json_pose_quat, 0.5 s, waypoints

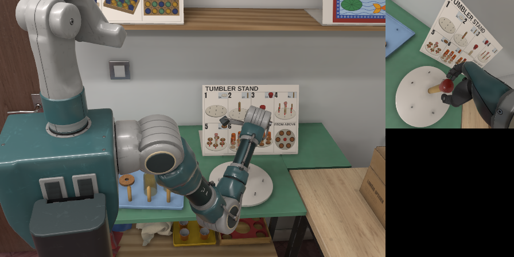R 440 -527 1071, -4 -1 -100, 96 -28 -3, 45, tips 15 16 124, 24 77 125, 7 77 126, -10 40 66, -22 39 58. Base. Camera -535 -111 1867, 81 -18 -56, -19 -98 4
{"arm": {"position": [0.440, -0.527, 1.071], "rotation": [0.007, -0.801, -0.599, 0.018], "gripper": 0.045, "thumb": [0.015, 0.016, 0.124], "index": [0.024, 0.077, 0.125], "middle": [0.007, 0.077, 0.126], "ring": [-0.010, 0.040, 0.066], "little": [-0.022, 0.039, 0.058]}, "base": [0.000, 0.000, 0.000]}

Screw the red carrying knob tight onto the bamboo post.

{"arm": {"position": [0.442, -0.528, 1.071], "rotation": [0.006, -0.374, -0.927, 0.004], "gripper": 0.046, "little": [-0.021, 0.039, 0.058]}}
